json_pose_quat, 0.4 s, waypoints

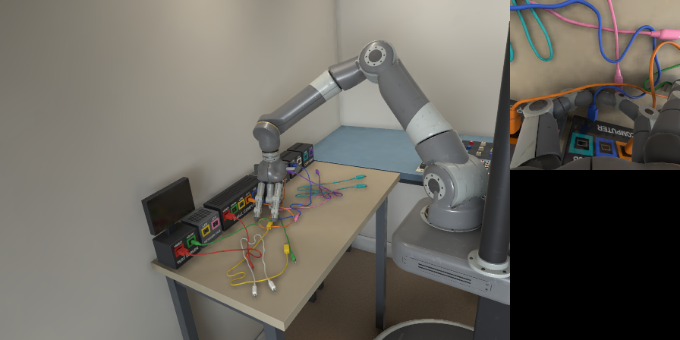R 616 48 4, -2 4 -100, -37 93 4, 8, tips 0 -17 158, 30 126 155, 0 15 160, -30 125 157. Base. Camera -143 940 653, 63 -67 -40, -76 -64 -13
{"arm": {"position": [0.616, 0.048, 0.004], "rotation": [0.005, 0.187, -0.982, -0.019], "gripper": 0.008, "thumb": [0.000, -0.017, 0.158], "index": [0.030, 0.126, 0.155], "middle": [0.000, 0.015, 0.160], "ring": [-0.030, 0.125, 0.157]}, "base": [0.000, 0.000, 0.000]}

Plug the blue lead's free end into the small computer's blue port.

{"arm": {"rotation": [0.003, 0.186, -0.982, -0.014], "gripper": 0.000, "thumb": [0.000, -0.011, 0.158], "index": [0.030, 0.125, 0.157], "middle": [0.000, 0.007, 0.160]}}
